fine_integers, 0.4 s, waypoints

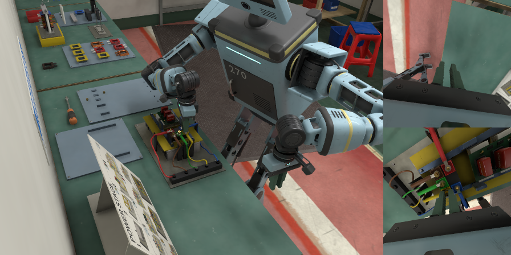R 395 -45 98, 1 0 -100, -47 -88 0, 9. L 400 393 145, 1 0 -100, 96 -28 1, 15. Base. Camera 1088 751 911, -53 -59 -61, -76 65 3
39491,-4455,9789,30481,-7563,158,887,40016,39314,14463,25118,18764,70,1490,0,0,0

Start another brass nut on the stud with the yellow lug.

39574,-4411,9580,26288,-17248,155,0,40032,39285,14417,25093,18759,-64,1490,4,-2,1
